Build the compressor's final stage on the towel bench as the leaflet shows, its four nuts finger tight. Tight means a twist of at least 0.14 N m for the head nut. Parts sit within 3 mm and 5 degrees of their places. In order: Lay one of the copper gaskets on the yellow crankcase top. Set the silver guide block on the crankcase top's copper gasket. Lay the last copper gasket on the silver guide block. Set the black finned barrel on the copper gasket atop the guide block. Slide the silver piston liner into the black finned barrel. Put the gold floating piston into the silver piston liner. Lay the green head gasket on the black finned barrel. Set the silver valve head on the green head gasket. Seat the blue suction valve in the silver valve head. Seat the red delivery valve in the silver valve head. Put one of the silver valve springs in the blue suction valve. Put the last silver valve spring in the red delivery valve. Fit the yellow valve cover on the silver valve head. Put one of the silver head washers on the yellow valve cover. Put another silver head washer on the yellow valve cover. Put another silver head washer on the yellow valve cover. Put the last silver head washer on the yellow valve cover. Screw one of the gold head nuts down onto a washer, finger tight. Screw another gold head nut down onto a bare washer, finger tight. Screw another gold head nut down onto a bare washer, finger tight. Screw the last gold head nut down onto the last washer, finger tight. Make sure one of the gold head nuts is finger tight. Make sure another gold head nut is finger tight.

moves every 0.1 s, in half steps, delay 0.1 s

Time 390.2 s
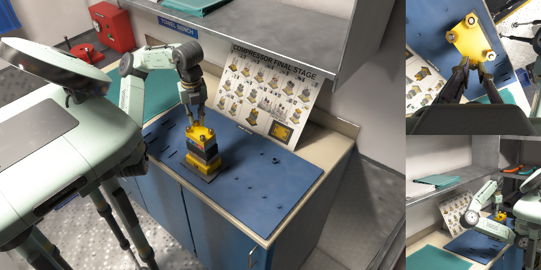C544 R479673448500600500400500490017e422654504

R500500500500510500500
R500500500500510500500e503502501
R500500500500508500500e498500501
R500500500500506500500e497498499
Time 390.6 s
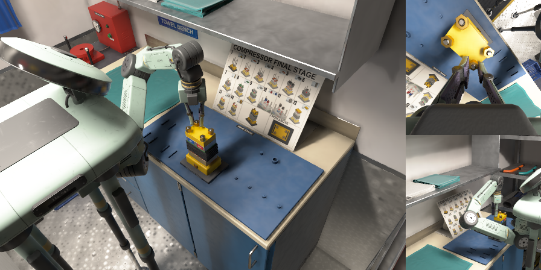C544 R479673448500600500400500499017e423654504

R500500500500506500500e497498499
Re497498499
R500500500500504500500
R500500500500504500500e498498501
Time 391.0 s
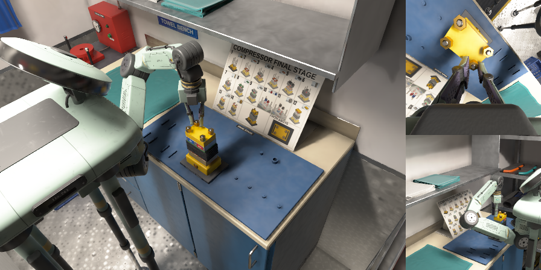C544 R479673448500600500400500502017e423654504

R500500500500504500500e496496499
hold
hold
hold
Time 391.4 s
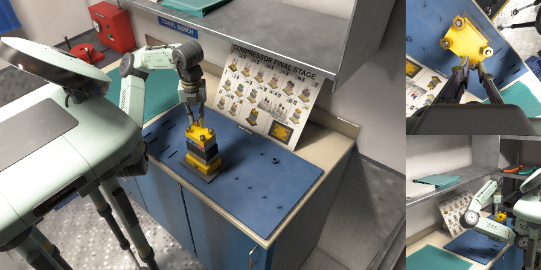C544 R479673448500600500400500503017e422654504

hold
R500500500500504500500
R500500500500508500500
R500500500500508500500e500500500
R500500500500508500500e491492497
R500500500500510500500e486490496
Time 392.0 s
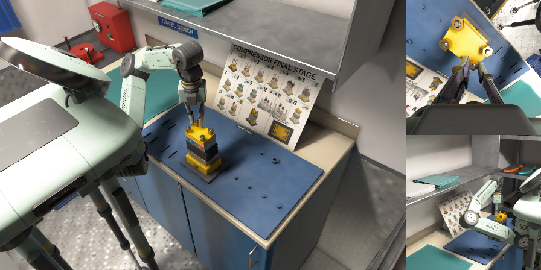C544 R479673448500600500400500508017e422653504

R500500500500510500500e488490495
R500500500500510500500
R500500500500510500500
R500500500500510500500
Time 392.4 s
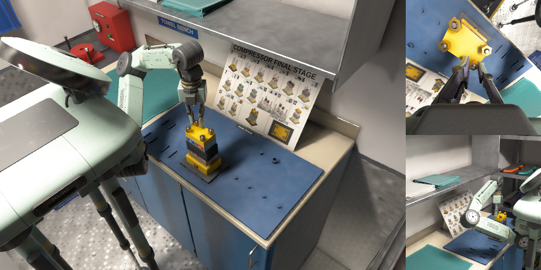C544 R479673448500600500401500514017e421652503

R500500500500508500500
hold
hold
hold
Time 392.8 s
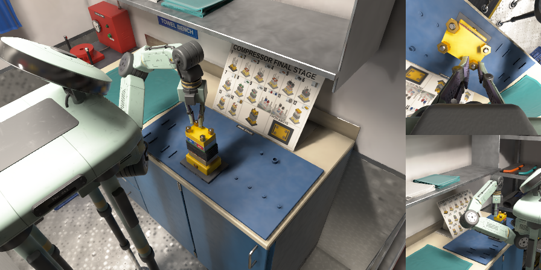C544 R479673448500600500402500518017e421653503

hold
hold
R498500501500502500514
R498500501500502500508
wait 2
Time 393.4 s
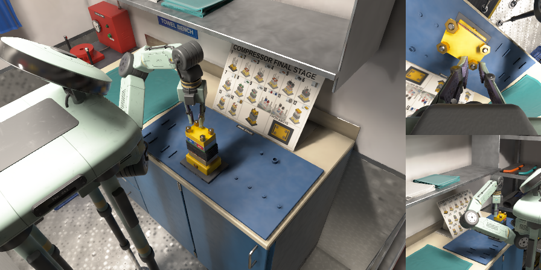C544 R479673448500600500402500519026e421653504

hold
hold
R499478498
R501460497
R506460494
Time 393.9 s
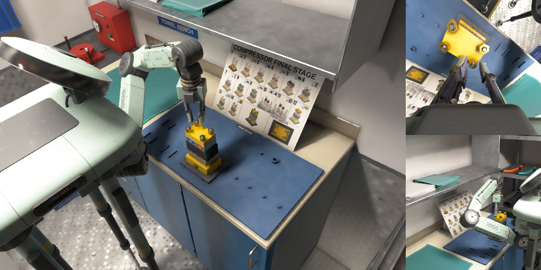C544 R479669448500600500402500519026e422651503

R512472490e510474486
R526486475e522472483
R539496463500502500500e538472480
R545500457e544472480
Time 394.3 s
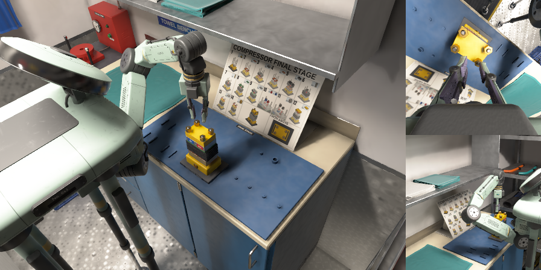C544 R485665443500600500402500519026e428645499

R542504460e542476481
R527514473e526490490
R515526487499502498500e511506501
R505534496e500514508
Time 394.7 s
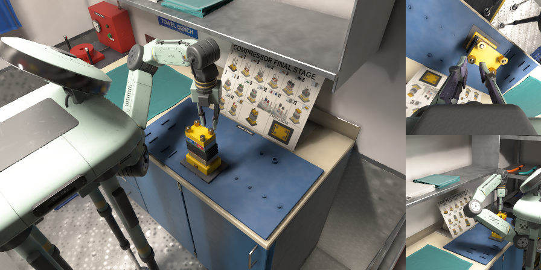C544 R491668436500600501402500520026e434643496

R500538500e497516511
R498524501
R500508500
hold
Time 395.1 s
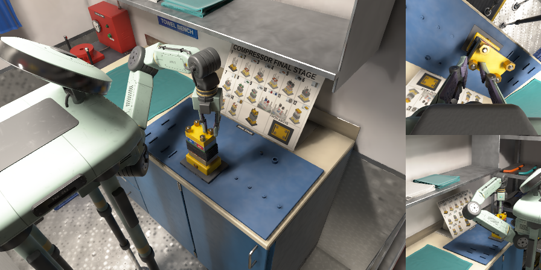C544 R491673436500600500402500521026e434645498

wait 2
R498500501500500500483
hold
R500500500
hold
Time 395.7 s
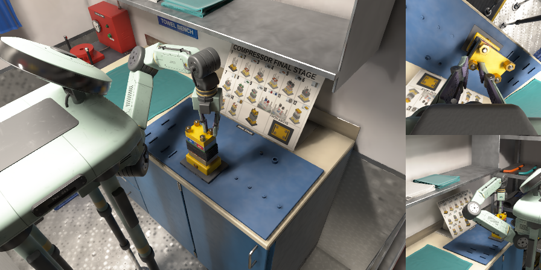C544 R491673436501600500402501521018e434645498

hold
hold
R498500501500502500500
R500500500500506500500
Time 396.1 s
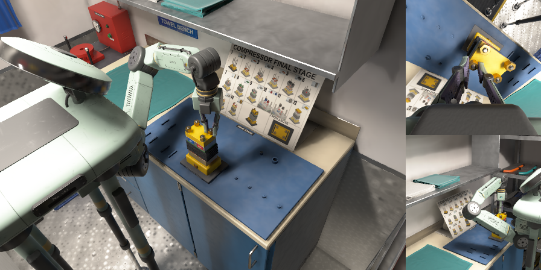C544 R491673436501600500402500521017e434645498

R500500500501510502500
R500500500500510500500
R498500501500510500500
R498500501500512500500
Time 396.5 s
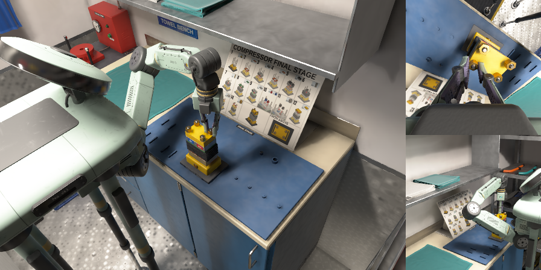C544 R491673436500600500403500526017e435646498

hold
hold
R500500500500504500500
hold
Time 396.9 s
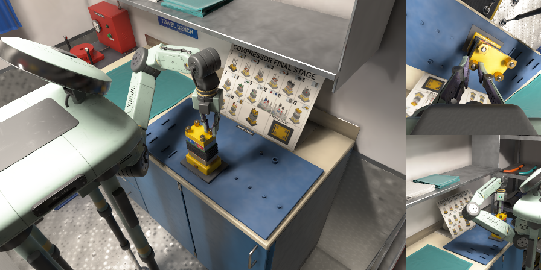C544 R491673436500600500404500529017e436647499

hold
R498500501500502500515
R498500501500500500508
hold
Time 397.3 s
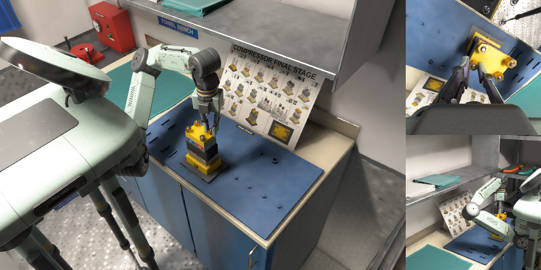C544 R491673436500600500405500530020e436647499

hold
hold
hold
R500476500
R500454500500502500500e502480487
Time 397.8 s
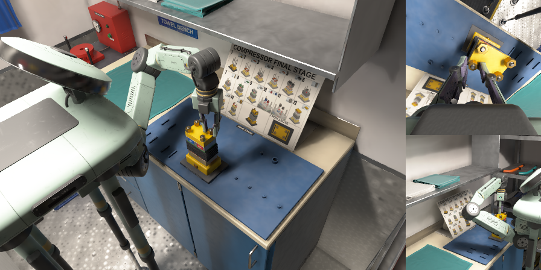C544 R491673436500600500405500530026e436646498

R497458497500508500500e505482488
R496476493500516500500e511494495
R493490492501520502500e515504500
R493498490501524502500e517510501
